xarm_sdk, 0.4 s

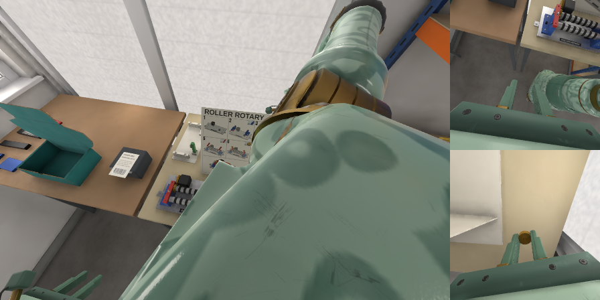R 91 -659 70, -1 -1 -100, 63 -78 0, 23. L 339 144 153, 16 -45 -88, -94 -33 0, 32. Base. Head -60 55. Camera 62 -62 670, 29 -49 -82, -86 -50 0
right.set_servo_cartesian([91.1, -658.7, 70.2, 179.9, 0.7, 39.2])
right.set_gripper_position(176)
left.set_servo_cartesian([338.7, 143.8, 153.5, -179.7, -28.7, -70.9])
left.set_gripper_position(248)
base.move(0.0, 0.0, 0.0)
head.move(-59.7, 55.1)

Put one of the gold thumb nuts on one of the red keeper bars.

right.set_servo_cartesian([196.2, -609.8, 80.6, 179.5, 0.6, 46.2])
right.set_gripper_position(3)
left.set_servo_cartesian([338.5, 144.1, 153.6, -179.6, -28.8, -70.8])
base.move(0.2, 0.0, 0.0)
